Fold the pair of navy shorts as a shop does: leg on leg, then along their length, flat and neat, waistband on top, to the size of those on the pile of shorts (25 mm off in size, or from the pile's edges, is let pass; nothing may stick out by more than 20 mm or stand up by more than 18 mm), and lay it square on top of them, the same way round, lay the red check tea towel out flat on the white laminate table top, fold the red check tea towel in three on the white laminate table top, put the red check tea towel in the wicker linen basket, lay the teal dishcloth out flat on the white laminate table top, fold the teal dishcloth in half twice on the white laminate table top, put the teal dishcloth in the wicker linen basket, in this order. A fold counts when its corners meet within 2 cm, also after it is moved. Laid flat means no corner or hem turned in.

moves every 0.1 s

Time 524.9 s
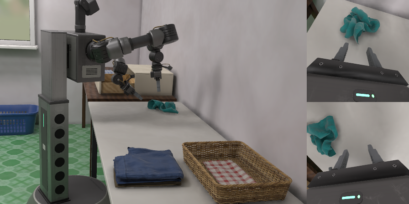C514 R521619807514599503501503400059e527526752 L493646852579559517522500402056e442563895

L520522506502500492500e521480470
L523518506502500493500e521486466
L522515505501500494500e510502480
L515510503e501508497
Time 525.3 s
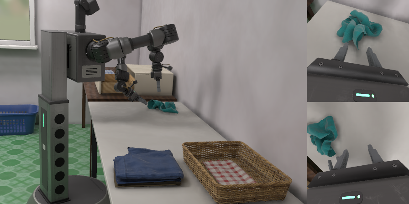C514 R521619807514599503501503400059e527526752 L501653854584551519522501402056e449560884

L506505503500500499500e498507503
Le500501501
hold
hold
